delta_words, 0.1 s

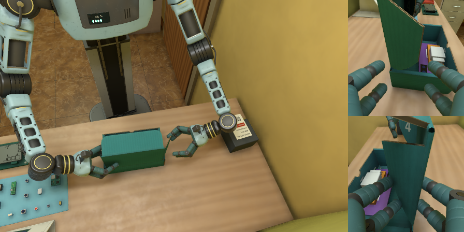R -140 796 269, 85 45 27, 29 3 -96, 31, tips 18 -24 131, 19 23 131, -19 21 131, -19 -14 131. L 89 798 340, -86 45 -26, -30 -3 95, 57, tips 19 37 131, 19 -36 131, -19 -36 131, -19 35 131. Base. Camera 915, 9 86 51, 99 -11 0

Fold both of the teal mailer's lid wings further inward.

R right 1 near 3 tipaway 0 close 18t500510497i500486496m500485495r500512495 L right 18 away 7 tipnear 1 close 1t500499500i500500500m500499500r500500500 B500500500
